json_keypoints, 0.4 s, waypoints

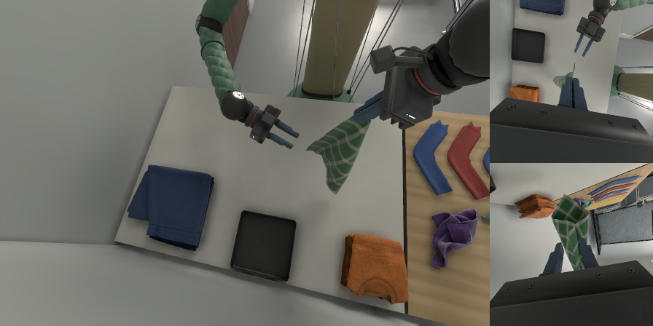R 709 -144 223, 30 92 -26, -95 31 0, 31. L 760 -18 472, -4 -40 -92, -100 9 0, 2. Base. Camera 1038 -136 881, -32 -19 -93, -21 97 -13
{"right": {"points": [673.3, -253.6, 254.4, 733.6, -151.5, 222.8, 685.0, -135.7, 222.6]}, "left": {"points": [764.9, 29.8, 581.6, 749.1, -17.0, 471.6, 770.7, -19.0, 471.5]}, "base": [0.0, 0.0, 0.000]}

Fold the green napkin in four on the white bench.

{"right": {"points": [702.5, -243.8, 248.2, 747.5, -134.3, 217.0, 700.2, -125.5, 216.9]}, "left": {"points": [764.8, 29.8, 581.6, 749.7, -17.3, 471.7, 769.9, -19.2, 471.7]}}
